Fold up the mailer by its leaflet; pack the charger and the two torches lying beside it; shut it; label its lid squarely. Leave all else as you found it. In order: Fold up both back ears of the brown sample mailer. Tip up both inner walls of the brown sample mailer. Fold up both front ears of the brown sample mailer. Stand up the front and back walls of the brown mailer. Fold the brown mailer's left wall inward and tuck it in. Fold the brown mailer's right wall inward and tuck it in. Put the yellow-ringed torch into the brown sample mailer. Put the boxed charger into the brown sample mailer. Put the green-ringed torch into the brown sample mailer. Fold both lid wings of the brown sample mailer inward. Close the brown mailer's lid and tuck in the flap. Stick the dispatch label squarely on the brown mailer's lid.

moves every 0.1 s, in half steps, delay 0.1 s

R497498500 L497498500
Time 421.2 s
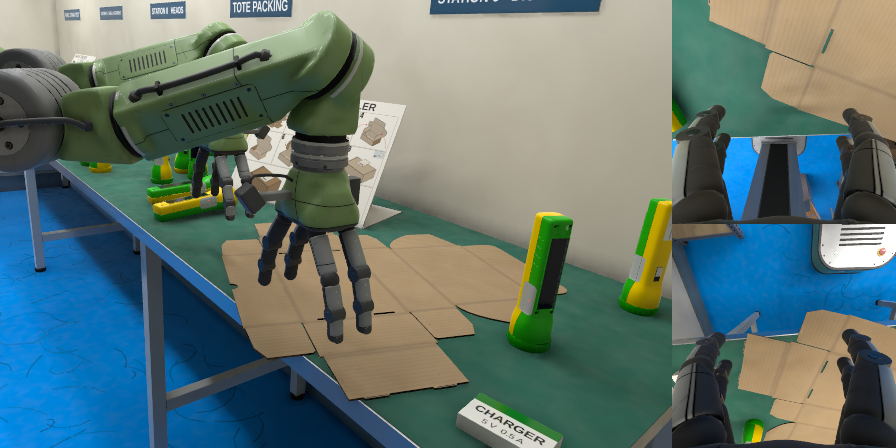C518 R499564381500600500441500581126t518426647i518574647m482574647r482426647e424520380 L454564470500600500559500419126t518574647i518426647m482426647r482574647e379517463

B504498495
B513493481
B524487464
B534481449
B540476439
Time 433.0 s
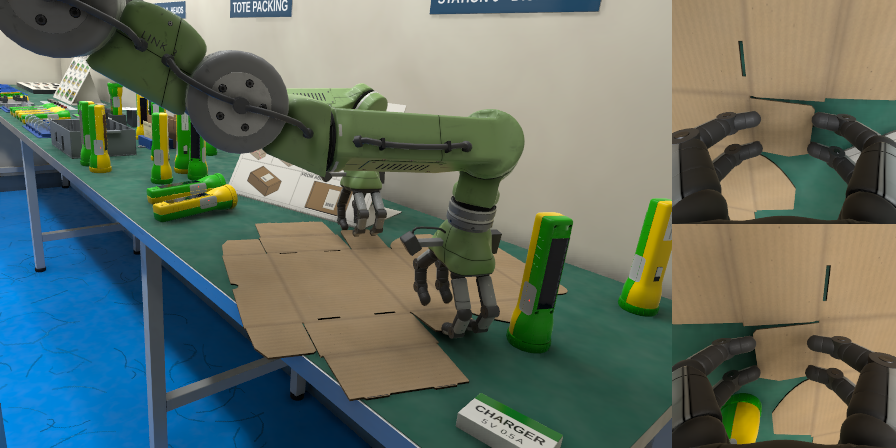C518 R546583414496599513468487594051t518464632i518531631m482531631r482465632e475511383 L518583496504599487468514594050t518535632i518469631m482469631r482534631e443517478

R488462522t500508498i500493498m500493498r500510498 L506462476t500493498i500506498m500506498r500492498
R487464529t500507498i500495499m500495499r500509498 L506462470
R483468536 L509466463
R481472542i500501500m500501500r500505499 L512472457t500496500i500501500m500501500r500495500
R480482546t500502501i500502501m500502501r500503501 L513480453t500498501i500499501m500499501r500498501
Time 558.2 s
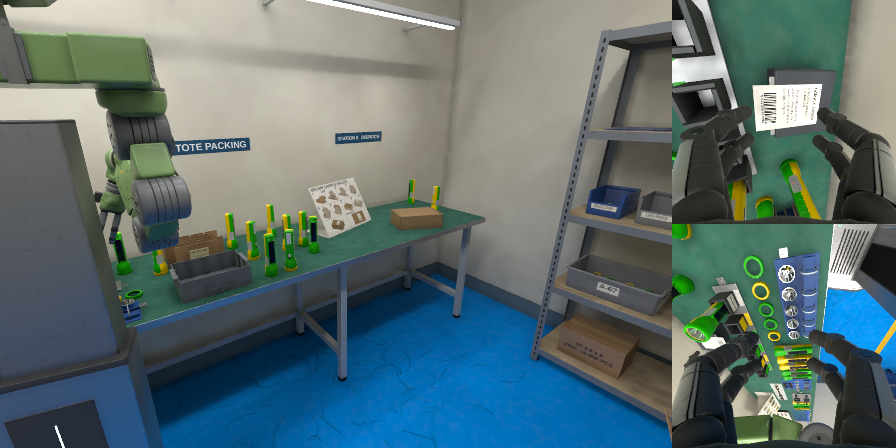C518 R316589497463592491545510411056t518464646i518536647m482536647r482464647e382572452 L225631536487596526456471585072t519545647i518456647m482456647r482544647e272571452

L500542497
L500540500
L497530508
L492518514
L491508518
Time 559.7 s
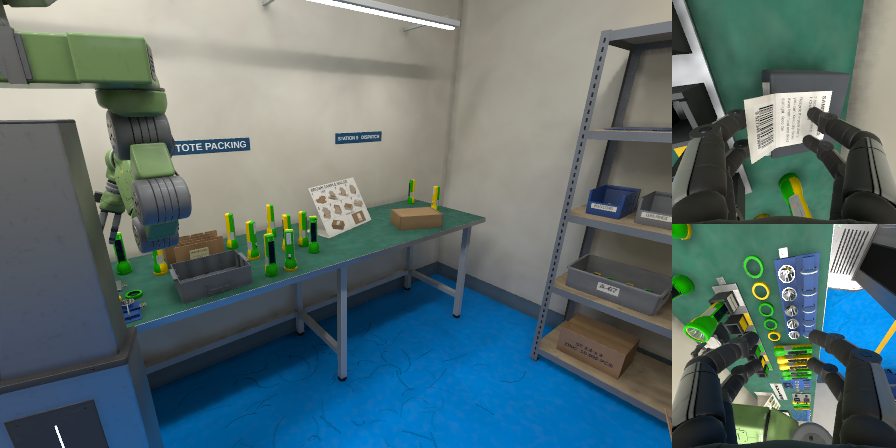C518 R316589497463592491545510411056t518464646i518536647m482536647r482464647e382572452 L223639539486596526456470585048t519533646i518469646m482469646r482531646e270570455

L504494495t500495499i500507499m500506499r500493499
L504494495t500500501i500499501m500499501r500501501
L504494495t500499500i500503500m500502500r500498500
Lt500494499i500509498m500509498r500491498
L504496495t500496500i500504500m500503500r500496500
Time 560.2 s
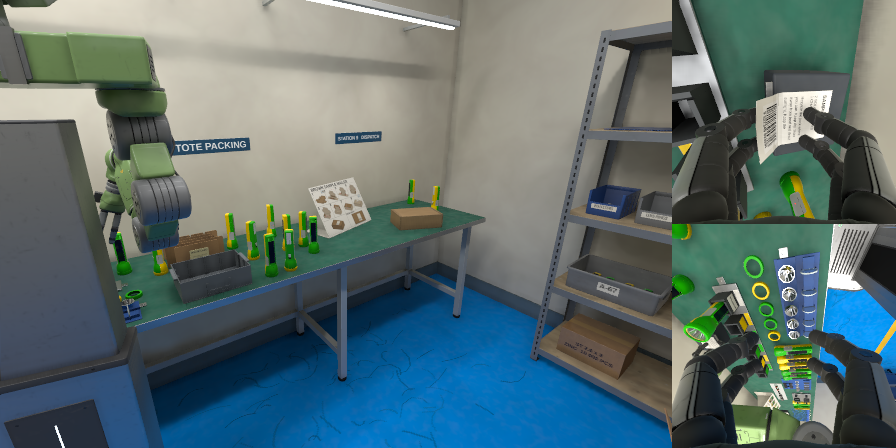C518 R316589497463592491545510411056t518464646i518536647m482536647r482464647e382572452 L224638538486596526456470585038t519529646i518475646m482474646r482526646e270570455

L504496495t500497501m500502501
L504496495t500498501i500501502m500501502r500498502
L504496495t500496501i500502501m500503501
L502496494t500495500i500504500m500504500r500496500
Lt500495500i500504500m500505500r500496500
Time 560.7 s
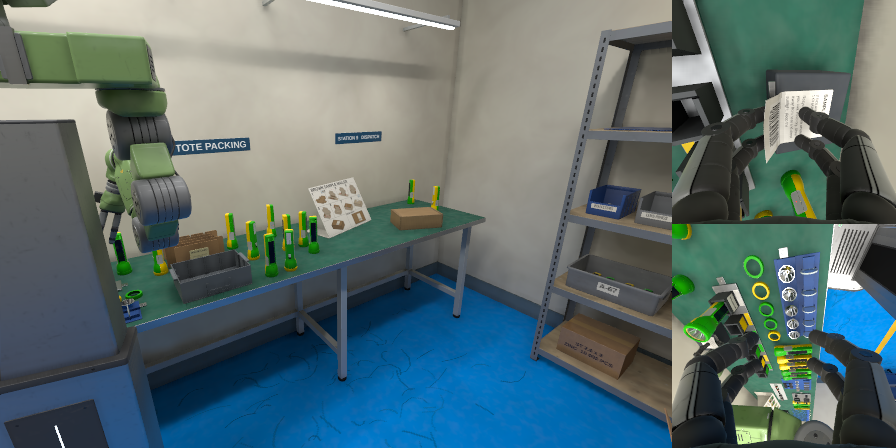C518 R316589497463592491545510411056t518464646i518536647m482536647r482464647e382572452 L224638537486596526456471585026t519522647i518480647m482480647r482520647e271571454

L502496497t500495500i500505500m500505500r500494500
L504496495t500495500i500505500m500505500
Lt500495500i500505500m500505500r500494500
L504498495t500495500i500505500m500505500
L504496495t500496499i500506498m500505498r500494498
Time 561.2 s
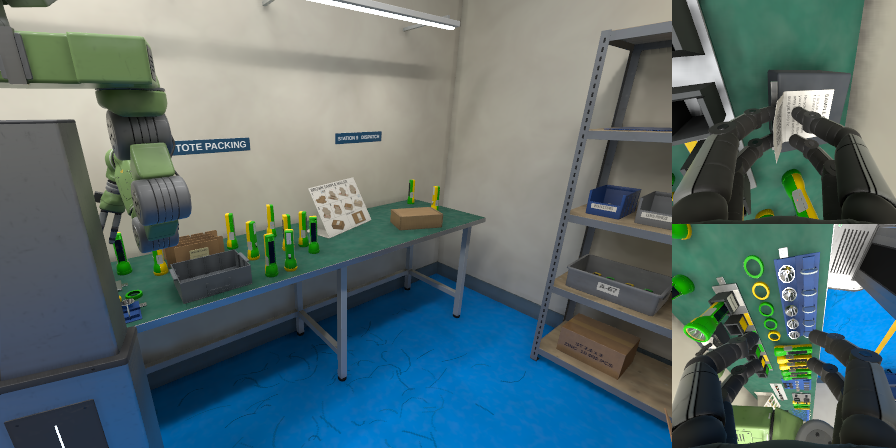C518 R316589497463592491545510411056t518464646i518536647m482536647r482464647e382572452 L224637537486596526456470585011t519514647i518487647m482487647r482513647e271571453

Lt500492497i500512495m500511495r500488495
L502496497t500496500i500504500m500504500r500495500
Lt500497501i500501502m500501502
Lt500501500i500501500m500501500r500499499
Lt500495497i500509495m500508496r500491495
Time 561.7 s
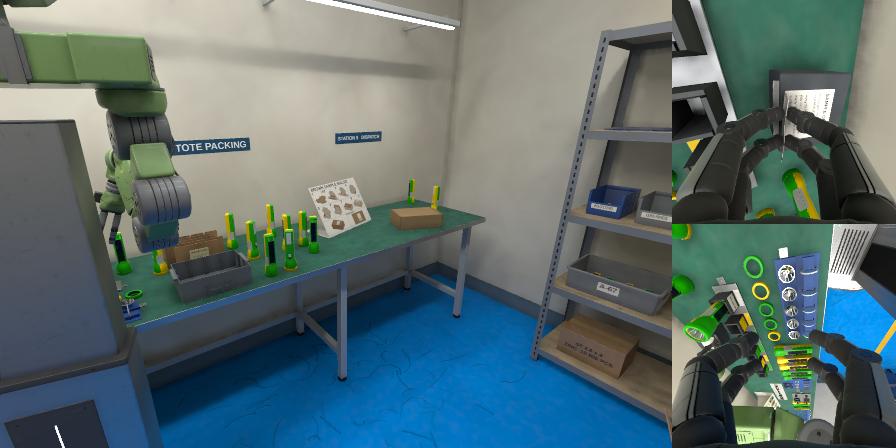C518 R316589497463592491545510411056t518464646i518536647m482536647r482464647e382572452 L225637536486596526456470585000t519508646i518493647m482492646r482507647e272572452

Lt500490494i500516491m500515492r500484491
hold
Li500513493
R504500501t500497500i500503500m500503500r500497500 L501494498
R518502509500502497500 L501476498
